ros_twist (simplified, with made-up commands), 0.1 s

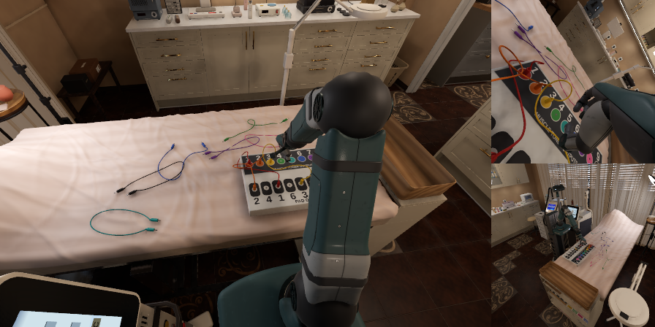R 585 -133 145, 0 -21 -98, 100 2 0, 16, tips 17 25 107, 17 69 108, 6 44 74. Base. Head -12 49. Camera 16 156 798, 64 -14 -75, -21 -98 0

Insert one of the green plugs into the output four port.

twist: {linear: {x: 0.177, y: 0.121, z: 0.004}, angular: {x: -0.20, y: -0.04, z: 0.57}}
gripper: {position: 0.017}
thumb: {thumb_x: 0.000, thumb_y: 0.000, thumb_z: 0.000}
index: {index_x: 0.000, index_y: 0.000, index_z: 0.000}
middle: {middle_x: 0.000, middle_y: 0.000, middle_z: 0.000}
cmd_vel: {linear: {x: 0.000, y: 0.000}, angular: {z: 0.00}}
head: {pan: 0.00, tilt: 0.00}
